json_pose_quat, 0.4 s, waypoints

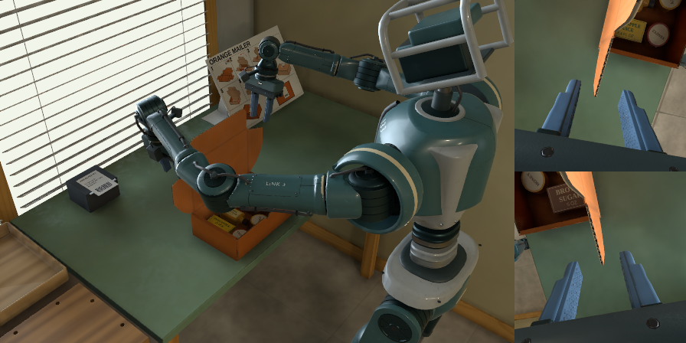R 613 -119 266, -1 21 -98, 100 1 0, 41. L 610 247 268, -1 -23 -97, -100 -2 1, 40. Base. Camera -333 1044 1165, 51 -62 -60, -77 -63 0
{"right": {"position": [0.613, -0.119, 0.266], "rotation": [0.078, -0.698, -0.708, -0.074], "gripper": 0.041}, "left": {"position": [0.610, 0.247, 0.268], "rotation": [0.083, 0.708, -0.697, 0.077], "gripper": 0.040}, "base": [0.000, 0.000, 0.000]}

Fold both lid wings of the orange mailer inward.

{"right": {"position": [0.612, -0.105, 0.215], "rotation": [0.078, -0.698, -0.708, -0.076], "gripper": 0.034}, "left": {"position": [0.611, 0.237, 0.216], "rotation": [0.083, 0.705, -0.700, 0.077], "gripper": 0.036}}
